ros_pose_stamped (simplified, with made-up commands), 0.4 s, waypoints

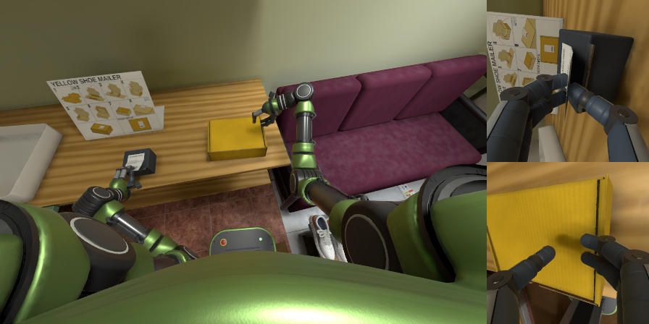R 655 -123 147, 13 43 -89, 7 -90 -42, 29, tips 0 -23 145, 12 23 147, -12 22 147. L 458 472 105, 91 10 -39, -39 -4 -92, 0, tips 0 7 144, 12 -7 146, -12 -6 147. Base. Camera 124 -4 775, 45 -4 -89, -8 -100 0
right_pose: {position: {x: 0.6548, y: -0.1226, z: 0.1474}, orientation: {x: -0.973, y: -0.021, z: -0.072, w: 0.218}}
right_gripper: {position: 0.0285}
right_thumb: {thumb_x: 0.0000, thumb_y: -0.0232, thumb_z: 0.1453}
right_index: {index_x: 0.0115, index_y: 0.0227, index_z: 0.1468}
right_middle: {middle_x: -0.0115, middle_y: 0.0222, middle_z: 0.1467}
left_pose: {position: {x: 0.4580, y: 0.4721, z: 0.1048}, orientation: {x: -0.620, y: 0.558, z: -0.366, w: 0.412}}
left_gripper: {position: 0.0000}
left_thumb: {thumb_x: 0.0000, thumb_y: 0.0075, thumb_z: 0.1443}
left_index: {index_x: 0.0115, index_y: -0.0065, index_z: 0.1457}
left_middle: {middle_x: -0.0115, middle_y: -0.0060, middle_z: 0.1465}
base: {forward: 0.0000, left: 0.0000, turn_left: 0.000}

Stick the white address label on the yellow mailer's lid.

right_pose: {position: {x: 0.6732, y: -0.1353, z: 0.1499}, orientation: {x: -0.970, y: 0.010, z: -0.027, w: 0.240}}
right_gripper: {position: 0.0289}
right_thumb: {thumb_x: 0.0000, thumb_y: -0.0235, thumb_z: 0.1454}
right_index: {index_x: 0.0115, index_y: 0.0228, index_z: 0.1469}
right_middle: {middle_x: -0.0115, middle_y: 0.0221, middle_z: 0.1468}
left_pose: {position: {x: 0.4742, y: 0.4585, z: 0.1734}, orientation: {x: -0.620, y: 0.558, z: -0.366, w: 0.412}}
left_thumb: {thumb_x: 0.0000, thumb_y: -0.0030, thumb_z: 0.1400}
left_index: {index_x: 0.0115, index_y: 0.0006, index_z: 0.1423}
left_middle: {middle_x: -0.0115, middle_y: 0.0033, middle_z: 0.1423}
base: {forward: -0.0002, left: -0.0001, turn_left: 0.000}
